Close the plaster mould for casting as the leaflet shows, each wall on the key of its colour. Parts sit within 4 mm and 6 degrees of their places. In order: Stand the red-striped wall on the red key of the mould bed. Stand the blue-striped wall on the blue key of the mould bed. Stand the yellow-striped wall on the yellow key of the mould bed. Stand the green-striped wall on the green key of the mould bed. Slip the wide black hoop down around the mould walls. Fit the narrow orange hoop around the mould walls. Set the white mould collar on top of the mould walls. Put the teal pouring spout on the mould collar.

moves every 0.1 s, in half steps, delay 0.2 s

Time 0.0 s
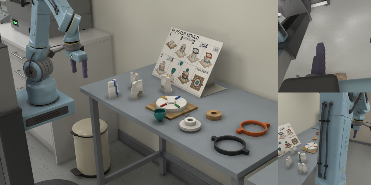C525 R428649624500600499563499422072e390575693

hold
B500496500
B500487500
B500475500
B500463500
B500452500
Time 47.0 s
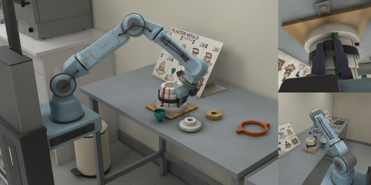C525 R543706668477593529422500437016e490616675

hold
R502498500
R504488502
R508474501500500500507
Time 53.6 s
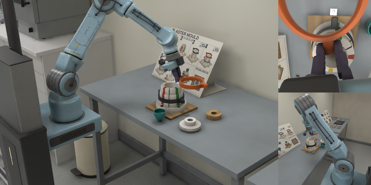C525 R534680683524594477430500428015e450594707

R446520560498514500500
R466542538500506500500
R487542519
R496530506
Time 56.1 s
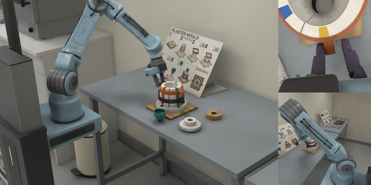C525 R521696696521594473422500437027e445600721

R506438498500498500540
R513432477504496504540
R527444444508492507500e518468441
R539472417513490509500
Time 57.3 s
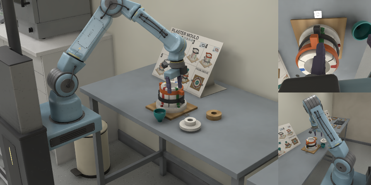C525 R542689655506600495437500423067e472599683

R525558444504494506500
R512558471502496502500
R505548490
R500528496500500500500
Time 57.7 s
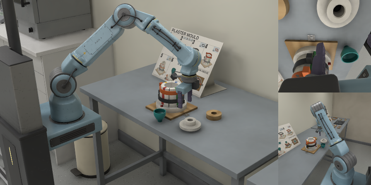C525 R548700642500600500441500419067e484608673

R500514502
hold
hold
hold
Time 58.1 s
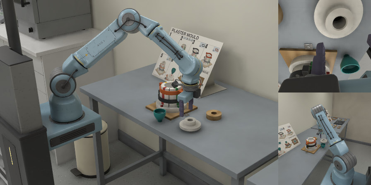C525 R548704642500600500441500419067e486610672

R506506494
R513516487
R517530483500502500500
R517538485
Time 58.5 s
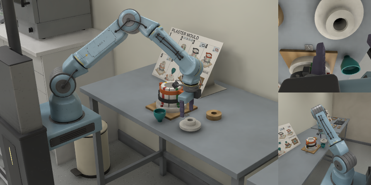C525 R550707640500600500441500419067e487612671

R511538489e520530499
R504534496
R496524496
R494514492
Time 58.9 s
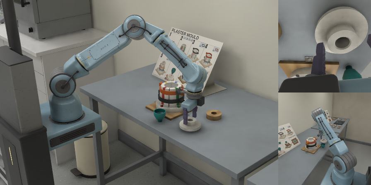C525 R552715638500600500441500419067e492618670

hold
hold
R500500498
R500500498500500500460
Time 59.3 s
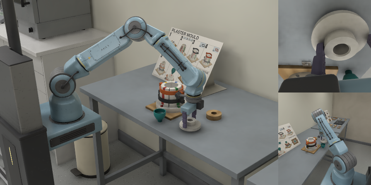C525 R551716637500600500441500419067e492618670

R500500500500500500460
R500500500500500500460
R500500500500500500460
R500500500500500500490
R500500500498500500490
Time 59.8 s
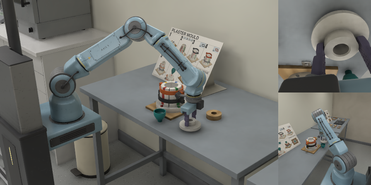C525 R551716637500600500441500419049e492619670

R500500500500500500490
R500500500500500500500
hold
hold
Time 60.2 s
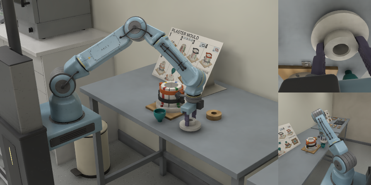C525 R551716637500600500441500419049e492618670

hold
hold
R500484500
R498464500
R498436506
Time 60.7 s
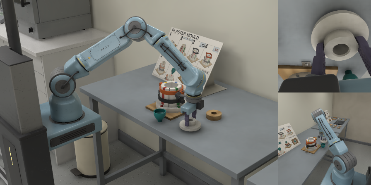C525 R551716637500600500441500420049e492618670

R495416516
R488404537
R480404557
R473416582
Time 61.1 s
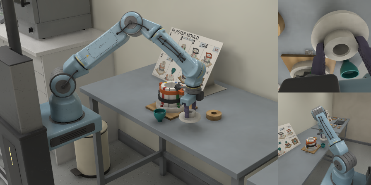C525 R550701639501600500441500420049e484609673

R470432596
R466440604
R465444606
R465446606
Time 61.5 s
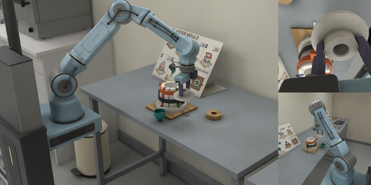C525 R544684657501600500441500420049e471598683

R466454602
R471488588
R478522567
R490540537
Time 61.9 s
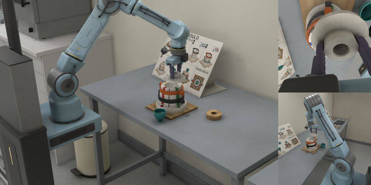C525 R536673680501600500441500420049e460592691

R497536512
R498520502
hold
hold
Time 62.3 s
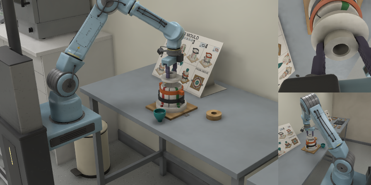C525 R534681686500600500441500420049e461594694

hold
R502510500500498500500
R502522498
R502522498e511510509
